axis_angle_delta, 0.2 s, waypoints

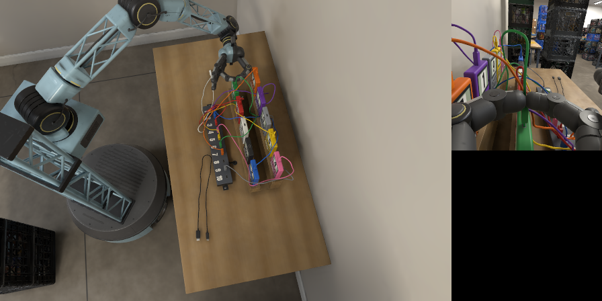R 539 -550 218, -86 -51 0, -51 86 2, 0, tips 0 -13 158, 30 94 176, 0 7 161, -30 95 176. Base. Camera -185 -817 1420, 32 14 -94, 39 -92 0

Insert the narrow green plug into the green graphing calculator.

position: 0.0 0.0 -0.3; rotation: -0.01 1.00 0.09 0.1; gripper: 0.0; thumb: 0.0 0.4 -0.3; index: 0.0 0.2 0.0; middle: 0.0 -0.7 -0.4; ring: 0.0 0.0 0.0
base: 0.0 0.0 0.0
